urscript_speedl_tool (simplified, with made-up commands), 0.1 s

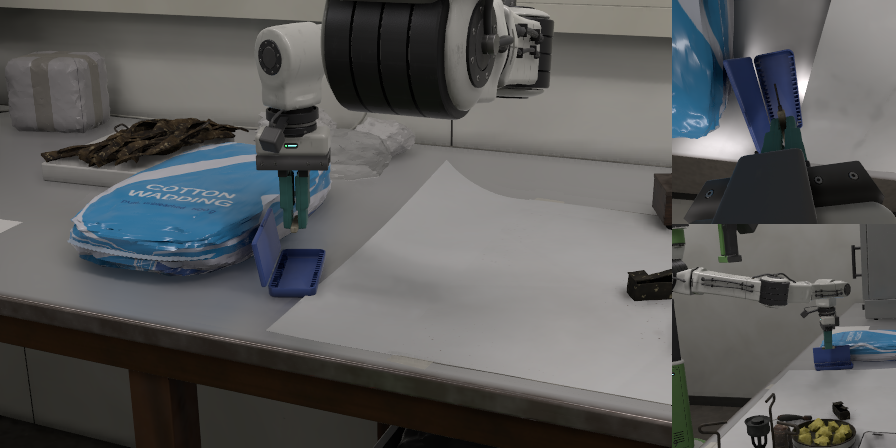R -66 463 1360, -1 100 -1, 100 1 -8, 8. Camera 559, -1 33 94, 100 2 0

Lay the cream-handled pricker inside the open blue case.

speedl(in_tool([0.003, -0.004, 0.164, 0.02, 0.02, 0.05]), a=5)
rq_move(255)
